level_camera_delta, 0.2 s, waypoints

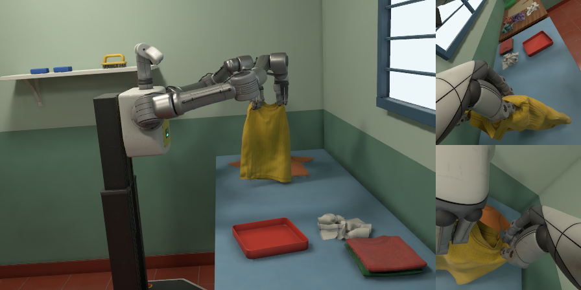R 281 280 2066, 0 100 0, 24 0 97, 3, tips 18 44 132, 25 63 135, 6 64 135, -11 58 131. L 155 286 2063, 0 100 0, -38 0 92, 2, tips 17 -43 133, 24 -61 135, 6 -62 135, -11 -57 131. Base. Camera 1482, -2 22 98, 100 7 0

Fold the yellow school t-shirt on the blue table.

R500520491500500501497t500511496i498491497m500496498r500500500 L500520490500500500498t501488496i499509497m500504498r500500500 B500500500
